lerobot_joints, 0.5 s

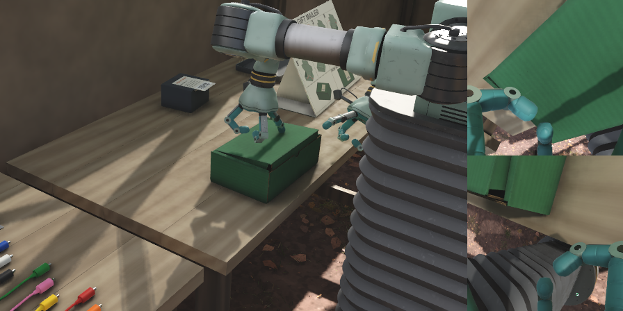R joints 50 66 -91 127 -132 36 -17, 349 -168 826, 21 61 -77, -23 -73 -64, 84, tips 0 -111 126, 16 10 108, -16 9 109. L joints 91 12 -113 92 -119 90 -46, 492 60 884, 2 16 -99, -15 -98 -16, 86, tips 0 115 124, 16 -9 108, -16 -10 108. Torso joints 407. Base. Camera -173 1151 1539, 48 -74 -48, -82 -57 5
{"right_j1.pos": 50.0, "right_j2.pos": 66.0, "right_j3.pos": -91.2, "right_j4.pos": 126.5, "right_j5.pos": -131.6, "right_j6.pos": 35.8, "right_j7.pos": -17.1, "right_grip.pos": 59, "right_thumb_x.pos": 0.0, "right_thumb_y.pos": -111.4, "right_thumb_z.pos": 126.3, "right_index_x.pos": 16.4, "right_index_y.pos": 9.5, "right_index_z.pos": 108.1, "right_middle_x.pos": -16.5, "right_middle_y.pos": 9.2, "right_middle_z.pos": 108.6, "left_j1.pos": 91.4, "left_j2.pos": 12.4, "left_j3.pos": -113.4, "left_j4.pos": 91.7, "left_j5.pos": -119.2, "left_j6.pos": 89.9, "left_j7.pos": -45.5, "left_grip.pos": 60, "left_thumb_x.pos": 0.0, "left_thumb_y.pos": 114.5, "left_thumb_z.pos": 124.4, "left_index_x.pos": 16.3, "left_index_y.pos": -9.5, "left_index_z.pos": 108.1, "left_middle_x.pos": -16.2, "left_middle_y.pos": -9.7, "left_middle_z.pos": 108.3, "t1.pos": 406.6, "forward.pos": 0.0, "left.pos": 0.0, "turn_left.pos": 0.0}

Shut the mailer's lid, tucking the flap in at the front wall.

{"right_j1.pos": 55.1, "right_j2.pos": 81.3, "right_j3.pos": -89.8, "right_j4.pos": 126.2, "right_j5.pos": -88.7, "right_j6.pos": 25.1, "right_j7.pos": -49.3, "right_grip.pos": 59, "right_thumb_x.pos": 0.0, "right_thumb_y.pos": -111.3, "right_thumb_z.pos": 126.5, "right_index_x.pos": 16.5, "right_index_y.pos": 9.3, "right_index_z.pos": 108.4, "right_middle_x.pos": -16.6, "right_middle_y.pos": 9.4, "right_middle_z.pos": 109.0, "left_j1.pos": 90.9, "left_j2.pos": 11.9, "left_j3.pos": -114.1, "left_j4.pos": 91.1, "left_j5.pos": -119.7, "left_j6.pos": 89.6, "left_j7.pos": -45.5, "left_grip.pos": 59, "left_thumb_x.pos": 0.0, "left_thumb_y.pos": 110.2, "left_thumb_z.pos": 127.2, "left_index_x.pos": 16.4, "left_index_y.pos": -9.7, "left_index_z.pos": 108.3, "left_middle_x.pos": -16.6, "left_middle_y.pos": -9.4, "left_middle_z.pos": 108.2, "t1.pos": 406.6, "forward.pos": -0.1, "left.pos": -0.1, "turn_left.pos": 0.0}
